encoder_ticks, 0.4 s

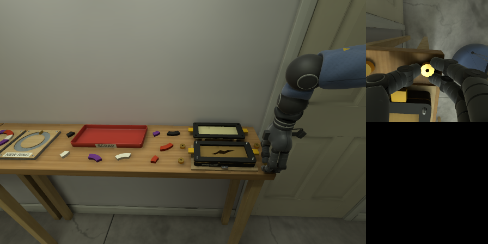R joints 125 51 -127 127 -71 13 -19, 606 -303 902, 0 0 -100, -100 0 0, 13, tips 0 -21 176, 15 15 178, -15 14 178. Torso joints 582. Base. Head 2 35. Camera 143 -3 1415, 82 3 -58, 3 -100 0
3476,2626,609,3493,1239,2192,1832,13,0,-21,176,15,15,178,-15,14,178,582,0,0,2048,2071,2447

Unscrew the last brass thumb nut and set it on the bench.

3493,2628,620,3493,1223,2216,1831,22,0,-27,176,15,20,178,-15,19,178,582,0,0,2048,2070,2448
